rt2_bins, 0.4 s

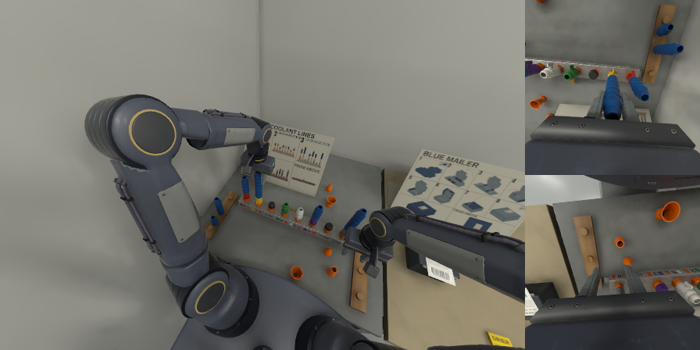R 320 -165 152, 0 0 -100, 0 100 0, 45. L 432 220 219, 0 0 -100, -1 100 0, 29. Base. Camera 42 31 742, 60 26 -75, 40 -92 0

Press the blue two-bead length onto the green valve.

0 128 128 128 128 128 128 151 128 128 128 128 128 128 151 128 128 128
